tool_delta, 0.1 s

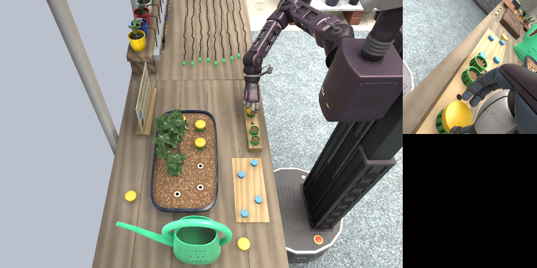R 215 977 867, 0 100 0, 0 0 -100, 35, tips 13 15 105, 20 63 105, 5 63 106, -8 34 56, -18 33 50. Base. Camera 1060, 0 80 60, 100 1 0

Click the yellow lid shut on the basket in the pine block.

R500500495500500500484t500509499i500494500m500492500r500500500l500500499 B500500500
